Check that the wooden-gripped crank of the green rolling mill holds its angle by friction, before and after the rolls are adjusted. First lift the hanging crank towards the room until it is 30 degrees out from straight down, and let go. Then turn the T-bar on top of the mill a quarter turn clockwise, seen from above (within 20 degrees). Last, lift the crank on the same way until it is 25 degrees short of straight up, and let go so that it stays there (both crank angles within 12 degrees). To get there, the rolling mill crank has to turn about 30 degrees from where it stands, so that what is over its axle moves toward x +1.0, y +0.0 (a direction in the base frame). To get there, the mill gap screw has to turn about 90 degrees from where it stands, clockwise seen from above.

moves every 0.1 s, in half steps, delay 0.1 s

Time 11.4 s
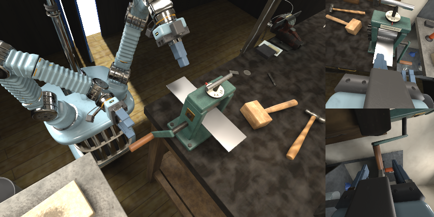C555 R489653328565500424500400500070e379618369 L531601360551557436421501438000e484621455

L534456467465500475500
L534458467463500474500
L533460465465500473500
L532462464466498474500
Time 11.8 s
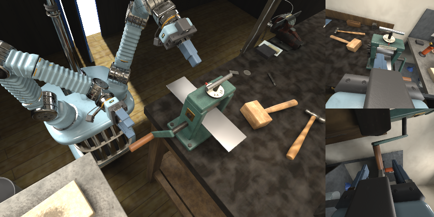C555 R489653328565500424500400500070e379618369 L538594354559532426422500438000e485622459

L530466465466498474500
L530468465467500476500
L532474461474502480500
L534478457484502488500
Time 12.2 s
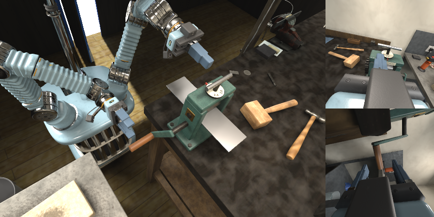C555 R489653328565500424500400500070e379618369 L544588347562506422422500437000e485622459

L524486467492500494500
hold
hold
hold
